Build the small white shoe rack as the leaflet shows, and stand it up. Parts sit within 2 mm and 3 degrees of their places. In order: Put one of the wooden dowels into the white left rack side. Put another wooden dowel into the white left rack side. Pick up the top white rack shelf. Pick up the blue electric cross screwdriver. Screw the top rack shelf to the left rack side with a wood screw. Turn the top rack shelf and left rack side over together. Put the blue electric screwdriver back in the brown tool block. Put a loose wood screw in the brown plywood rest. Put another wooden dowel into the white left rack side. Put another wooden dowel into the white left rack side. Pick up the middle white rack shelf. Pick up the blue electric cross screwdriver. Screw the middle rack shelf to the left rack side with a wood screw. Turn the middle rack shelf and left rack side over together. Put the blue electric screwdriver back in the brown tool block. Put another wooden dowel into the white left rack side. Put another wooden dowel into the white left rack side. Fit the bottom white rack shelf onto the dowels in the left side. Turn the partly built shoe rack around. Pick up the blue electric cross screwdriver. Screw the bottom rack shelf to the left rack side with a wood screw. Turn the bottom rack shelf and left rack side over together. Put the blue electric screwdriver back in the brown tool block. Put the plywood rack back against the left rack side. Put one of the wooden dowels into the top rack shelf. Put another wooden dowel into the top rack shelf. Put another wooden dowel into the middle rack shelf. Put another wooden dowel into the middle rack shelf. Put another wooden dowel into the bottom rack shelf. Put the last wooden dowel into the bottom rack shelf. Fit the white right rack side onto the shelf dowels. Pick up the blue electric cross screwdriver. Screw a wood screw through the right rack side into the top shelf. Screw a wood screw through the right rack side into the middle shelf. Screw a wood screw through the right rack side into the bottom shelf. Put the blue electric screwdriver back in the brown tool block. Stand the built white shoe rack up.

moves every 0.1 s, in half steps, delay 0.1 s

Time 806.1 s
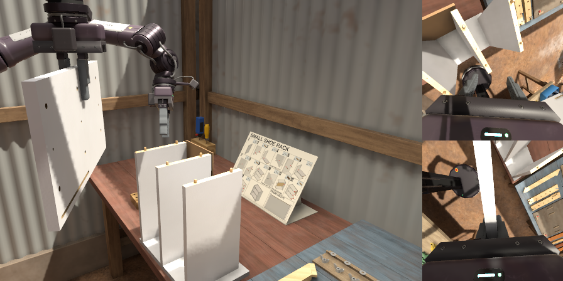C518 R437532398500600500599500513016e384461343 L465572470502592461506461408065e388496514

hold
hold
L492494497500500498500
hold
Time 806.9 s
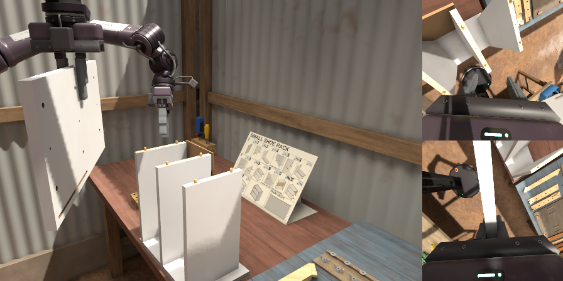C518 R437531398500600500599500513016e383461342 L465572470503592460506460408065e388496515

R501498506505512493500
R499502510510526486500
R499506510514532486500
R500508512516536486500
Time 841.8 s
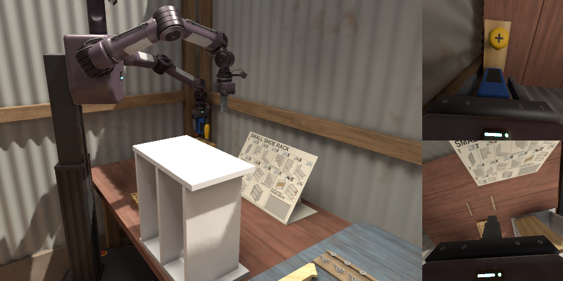C518 R512580584500600500542500409000e462493530 L481645747500600500417500444070e426538705

L495498497500500500460
hold
L495496495500500500460
L495496495500500500460
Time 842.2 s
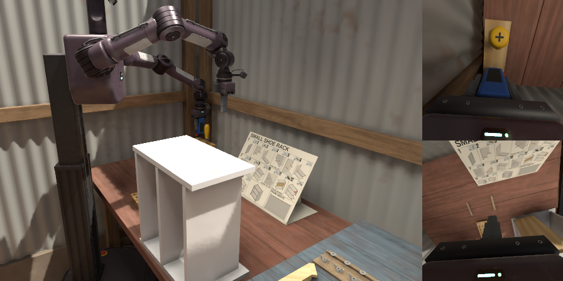C518 R512580584500600500542500409000e462493530 L481645747500600500417500444043e427539704

L497496496500500498490
L497496496502500498490
L497494496502500500490
hold
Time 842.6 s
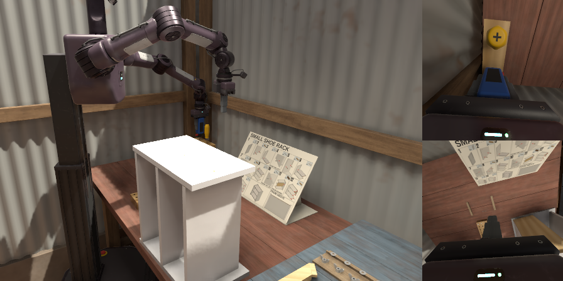C518 R512580584500600500542500409000e462493530 L481645747500600500417500444042e426538704

hold
hold
hold
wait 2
R486524498500486498518 L497474496
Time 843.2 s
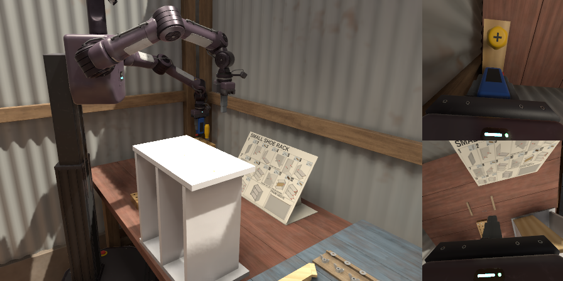C518 R512580584500600500542500409000e462493530 L481645747500600500417500444042e426539704

R472552500502470498500 L497454496
R460574502502456500500 L497442496500500498500
R454590502500446500500 L495442497
R448604505500440498500e514536512 L495442497
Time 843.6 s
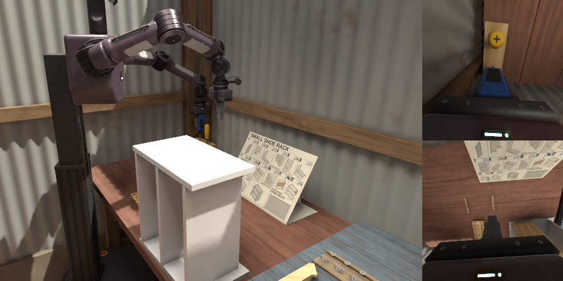C518 R508590584500600501560500420000e463496527 L481638747500600500417500444042e424533707

R445612508500436500500e515538518 L496446499
R443614508500432500500e517552520 L498446498
R442616506502432500500e518568514 L497446496
R442616506502434500500e516576516 L495454495
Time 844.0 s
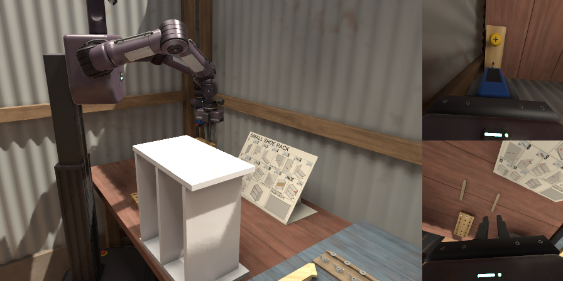C518 R495617587500600500593500463018e467509529 L481626747501600500417500444042e420524711

R444612506500434500500e513580520 L495464495
R444610506500434498500e509586521 L495480495
R448606505502438498500e503586520
R452598505500444500500e496586515
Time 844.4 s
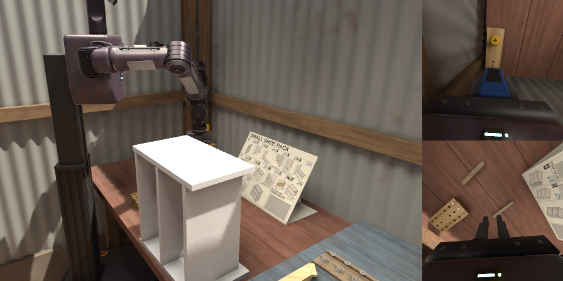C518 R483643588500600500599500513018e469527533 L481620747500600500417500444042e419522712

R458584504500450500500e491584509 L497494496
R464570503502458500500e488574504 L497494496
R470558502502466500500e486564502
R476546499500474498500e487548508
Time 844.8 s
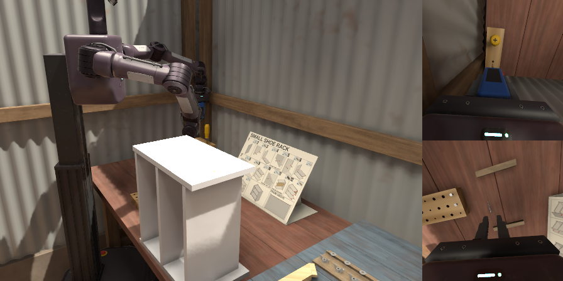C518 R475659590499600500590501544018e467540534 L481620747500600500417500444042e419522712

R482536500500480498500e489536510
R490532499e489536506
R496532499e489532508
R500530498
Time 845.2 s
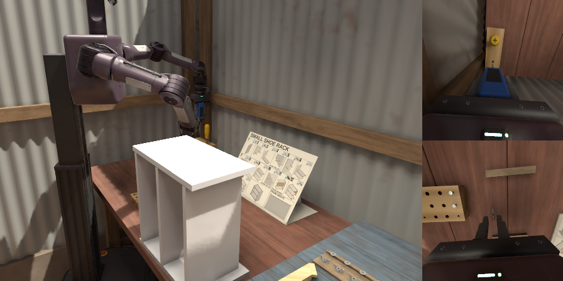C518 R471668590500600500582500557018e464549534 L481620747500600500417500444042e419522712

R500526498
R497514496
hold
hold
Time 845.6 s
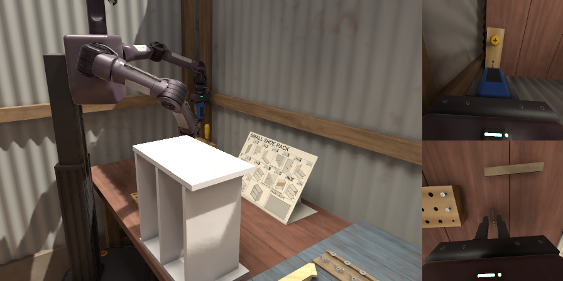C518 R471674590500600500583500557018e463553536 L481620747500600500417500444042e419522712

hold
hold
R500498498
R499498496
R499498496
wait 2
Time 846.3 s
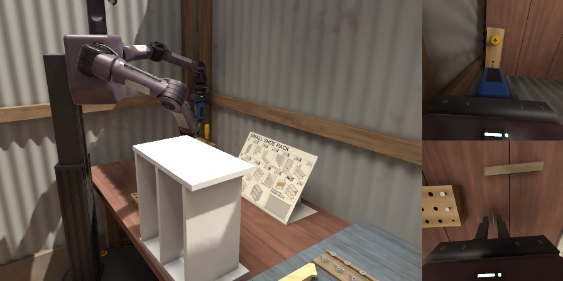C518 R472674590500600500583500556018e463553536 L481620747500600500417500444042e419522712

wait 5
R498510500500498500500
R498522500
R498526500
R499524496e489524508
